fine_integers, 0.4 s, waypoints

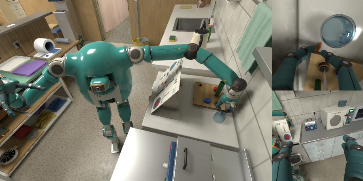R 330 -278 372, 54 76 -37, 80 -60 -6, 126, tips 0 -75 146, 12 74 147, -12 74 147. L 330 737 32, -6 8 -99, -33 -94 -6, 24, tips 0 17 145, 12 -16 147, -12 -32 147. Base. Camera 791 148 777, -71 6 -70, 15 99 -7
33001,-27804,37225,-20099,-9583,-13179,12610,0,-7491,14558,1152,7362,14674,-1152,7362,14674,32960,73699,3209,-30261,5043,1112,2356,0,1664,14539,1152,-1593,14680,-1152,-3211,14665,0,0,0

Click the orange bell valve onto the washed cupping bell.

32969,-27813,37204,-20098,-9584,-13181,12610,0,-7487,14559,1151,7360,14675,-1152,7360,14675,32956,73683,2136,-30298,5322,1186,2395,0,1680,14544,1152,-1619,14690,-1151,-3248,14671,0,-11,-1
